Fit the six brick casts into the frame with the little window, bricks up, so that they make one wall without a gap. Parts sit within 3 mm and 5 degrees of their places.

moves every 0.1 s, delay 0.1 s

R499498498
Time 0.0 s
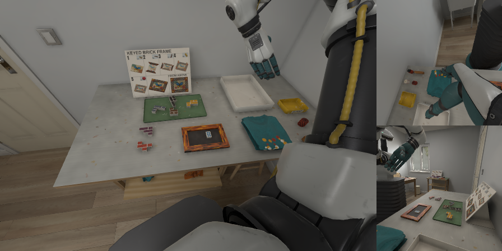C550 R578561381570562537510542410096t515488623i521606624m504606625r487607622l472604602e561502317

Rm500498500
Ri498500500m500481499r500489501l500498501
Ri496500500m500456485r500458494l502476507
Ri495500500m502445462r502437467l506446496
Rm502459456r503449447l507439468
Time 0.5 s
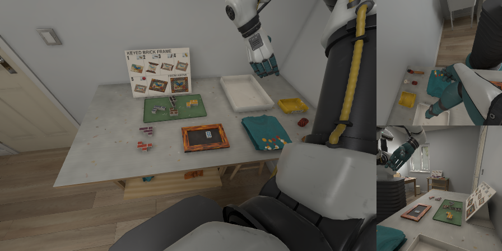C550 R578561381570562537510542410080t515488623i517606624m504561609r488563613l474577609e561502317

Ri498500500m502482469r502477457l505461455
Rl501489465
Rm500499494r500500496l500501484
Rm500500495r500500498
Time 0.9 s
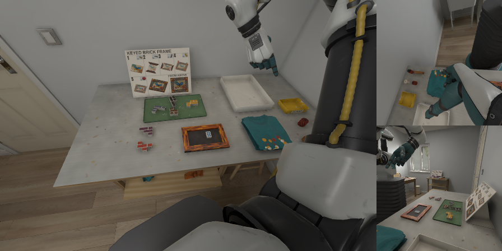C550 R578561381570562537510542410071t515488623i516605624m506543578r490540571l478539563e561502317

R500499498r500501495l501500497
R500500499501500501500r500501496
R501503499502501502500r500500498
R502506500503501503500r500500499
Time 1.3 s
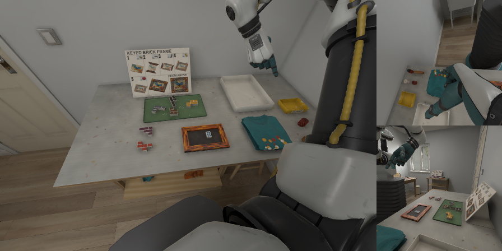C550 R578562381569562537509543410072t515488623i515605624m506543574r490540567l479539560e562503317

R503511500504502504500
R503514501506502506500
R502518501507503507500
R502521502508504509500
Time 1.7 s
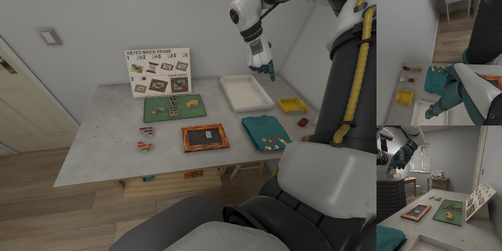C550 R579568383566564540503550414072t515488623i515605624m506543574r490540566l479539560e566504316

R501524502508505510500
R500526502510506512500
R498528502511507513500
R496531502512508515500
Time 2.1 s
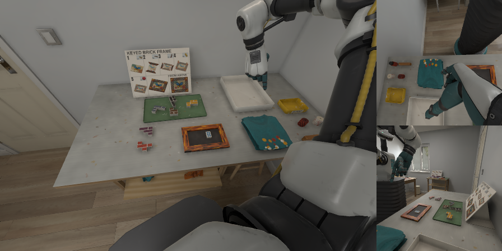C550 R579580384559569543487560421072t515488623i515605624m506543574r490540566l479539560e573509315

R494533502512510516500
R491533502513512518500
R487533502513514520500
R483533502513516522500
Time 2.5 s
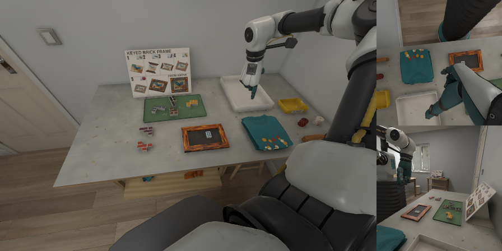C550 R575594386548574547459566437072t515488623i515605624m506543574r490540566l479539560e583516313

R481532503513518523500
R478529503513520525500
R474527504512523528500
R471523504511525529500
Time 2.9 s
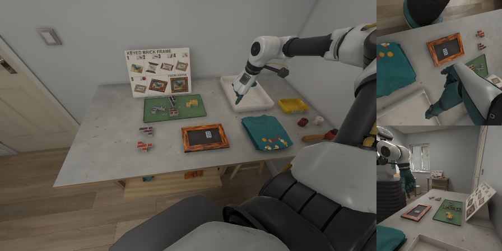C550 R566608388535581548423554465072t515488623i515605624m506543574r490540566l479539560e594527309

R470518505510526530500
R469514505509528532500
R469511506507530534500
R471505507506531536500
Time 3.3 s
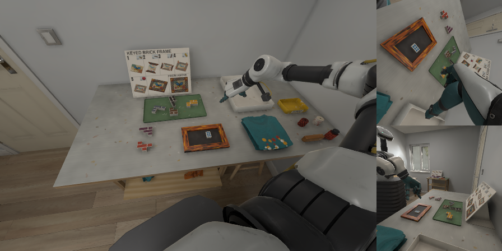C550 R553615391517587547401516506072t515488623i515606624m506543574r490540566l479539560e602542304

R473501507504532537500
R475497507502532539500
R479493508501533540500
R485491508500533540500
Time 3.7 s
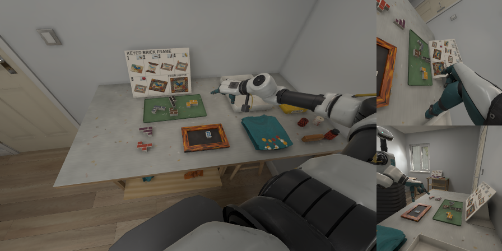C550 R542615394491587548420465548072t515488623i515606624m506543574r490540566l479539560e607559297

R492489509500533539500
R499488510501532538500e496554480
R506489511502532536500e491552481
R512490511503532534500e486551482
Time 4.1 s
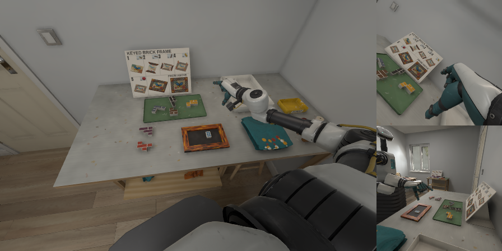C550 R540610399470576557476436573072t515488623i515606624m506543574r490540566l479539560e606579290

R518493509503532531500e483549484
R523494507504531528500
R526497504505531524500
R528499502505531521500
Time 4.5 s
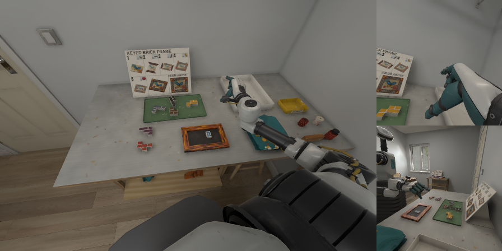C550 R550608403471560574535435567072t515488623i515606624m506543574r490540566l479539560e599596284

R528502498505531519500
R528505495504531518500
R527509492504531516500
R524511490503530515500
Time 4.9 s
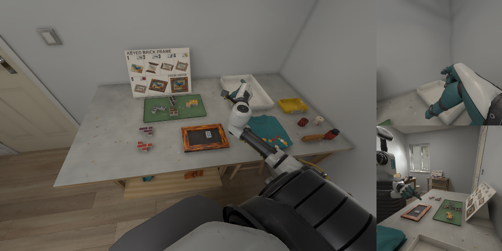C550 R562610401491550586575447539072t515488623i515606624m506543574r490540566l479539560e587611282

R519514488501530514500
R513517488500530513500
R506520489498528512500
R498520491497526510500
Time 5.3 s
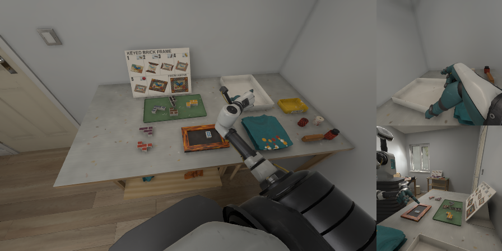C550 R569617397516551585593464504072t515488623i515606624m506543574r490540566l479539560e569621284

R491518494495522508500
R484515497494518507500
R480513499494514506500
R477510499494512506500
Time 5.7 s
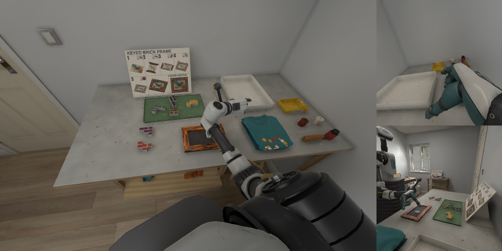C550 R565625395532559574595473481072t515488623i515606624m506543574r490540566l479539560e550624291

R476507499494510505500
R475503500494508504500
R475502500495506503500
R475500499495505503500
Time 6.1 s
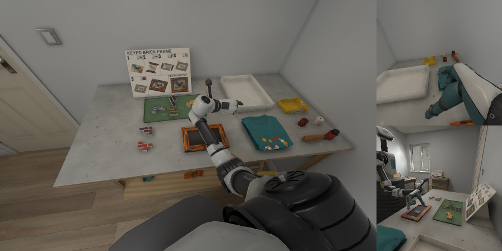C550 R555628395536567565593477471072t515488623i515606624m506543574r490540566l479539560e537622297

R477499499496504503500
R479497499496504502500
R481497499497503502500
R483497499497502502500
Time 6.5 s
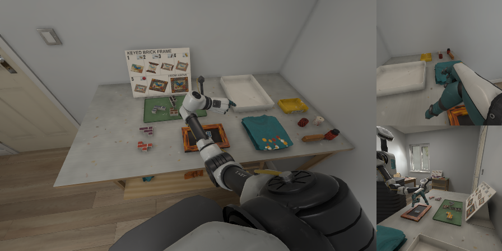C550 R546628394537572559592478468072t515488623i515606624m506543574r490540566l479539560e528619301

R487497498
R491497498498501501500
R494497498
R497497499
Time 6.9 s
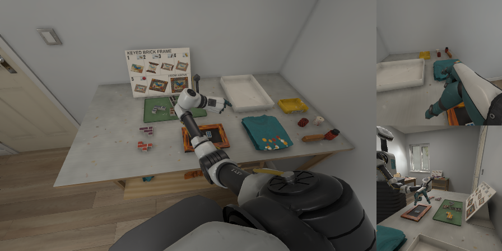C550 R542628394537574556592479467072t515488623i515606624m506543574r490540566l479539560e524617302

hold
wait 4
R500497497
R500496497
hold
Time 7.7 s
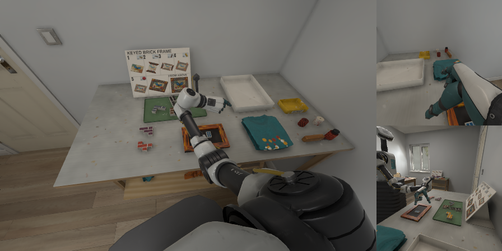C550 R542627394537574556592479467072t515488623i515606624m506543574r490540566l479539560e524617302

hold
R499498499
hold
B501498504
B504491516
B508481534
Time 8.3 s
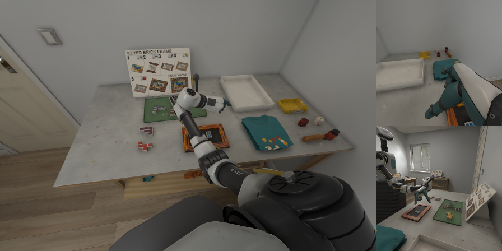C550 R542627394537574556592479467072t515488623i515606624m506543574r490540566l479539560e524617303

B512472551
B514466560
B515465563
B514468557
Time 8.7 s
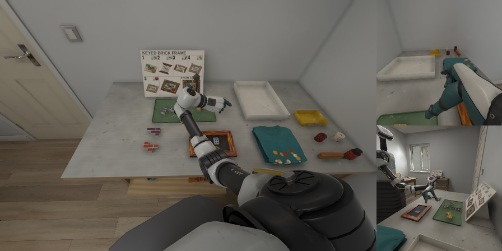C550 R542627394537574556592479467072t515488623i515606624m506543574r490540566l479539560e524617304

B511475546
B506485528
hold
hold
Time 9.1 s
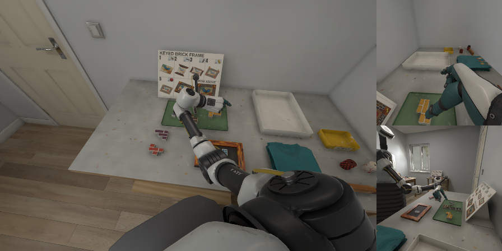C550 R541627393537574556592479467072t515488623i515606624m506543574r490540566l479539560e523617300

hold
hold
hold
hold
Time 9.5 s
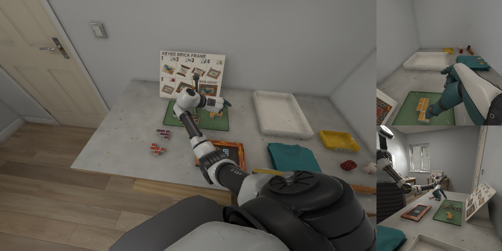C550 R542627394537574556592479467072t515488623i515606624m506543574r490540566l479539560e524617302

hold
hold
hold
hold
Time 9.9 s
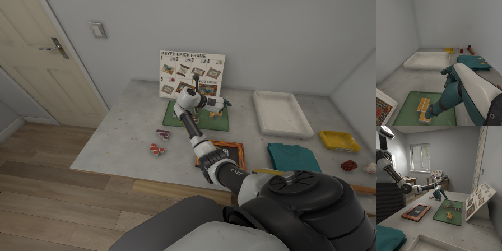C550 R542627394537574556592479467072t515488623i515606624m506543574r490540566l479539560e524617302

R502505506501498502500t500503501i500497501
R504512514501497504500t500505501i500496501
R506520522501495506500i500496501
R506525525502494508500t500503501i500497501
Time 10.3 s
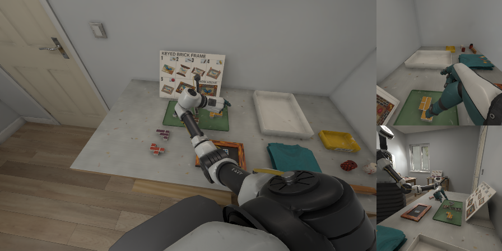C550 R543631398533575558593483469066t515492624i516602625m506543574r490540566l479539560e526616304

R506529521502493508500t500502500
R505530515502493508500
R503529508501494507500
R502525504501495506500
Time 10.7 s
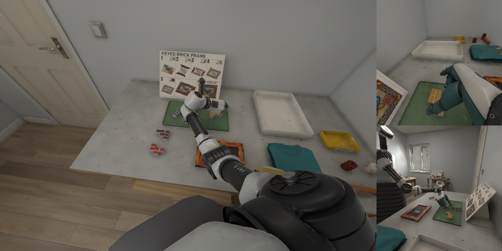C550 R545644406519576562597494478062t515494624i516600626m506543574r490540566l479539560e529616304

R501520501501496505500
R500514499501497504500
R499506499
hold
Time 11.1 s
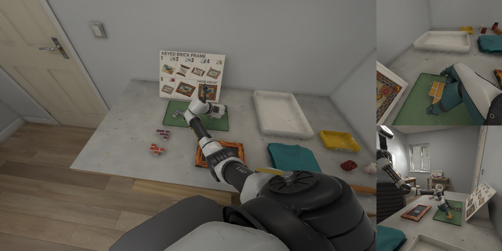C550 R545652407511576563598500482062t515494624i516600626m506543574r490540566l479539560e531617303

hold
R500498498
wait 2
R500499499
R500502499
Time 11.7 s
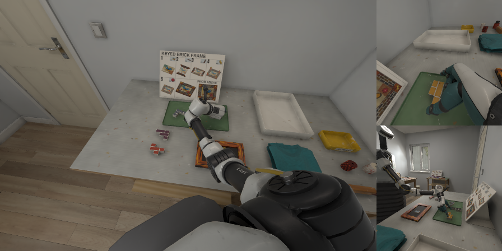C550 R545652407511577563598500482062t515494624i516600626m506543574r490540566l479539560e531617303

R500504498
R500504498
R500504498
R500504498
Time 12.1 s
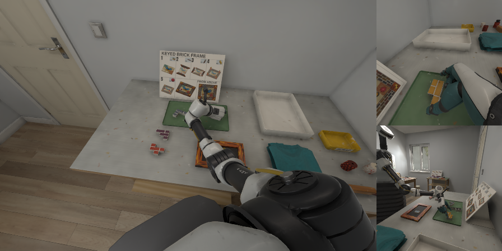C550 R545654407511576563598500482062t515494624i516600626m506543574r490540566l479539560e531617303

R499504498
R499504499
R500504499
R500504499
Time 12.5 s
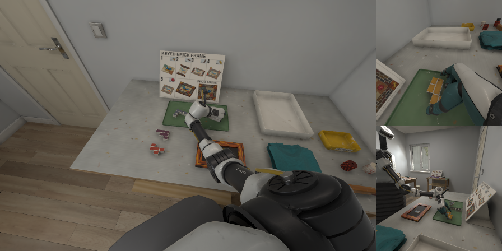C550 R545657407511576564598500482062t515494624i516600626m506543574r490540566l479539560e530617303

R500504498
R499504499
R500504499
R500503499
